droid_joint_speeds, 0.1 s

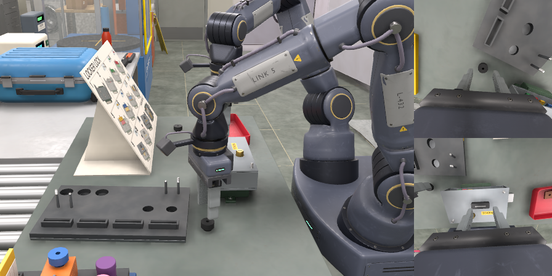R joints -14 24 31 97 -27 78 52, 381 -33 146, 0 0 -100, 1 -100 0, 46. L joints -18 23 -7 104 -20 59 38, 435 166 56, 0 0 -100, 26 -97 0, 46. Torso joints 441. Base. Camera 515 888 505, -10 -92 -39, -100 10 2

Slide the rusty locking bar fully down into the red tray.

[0.29, -0.19, 0.06, 0.15, 0.01, 0.04, -0.84, 0.64, 0.00, 0.00, 0.00, 0.00, 0.00, 0.00, 0.00, 0.58, 0.000, 0.000, 0.000, 0.00]
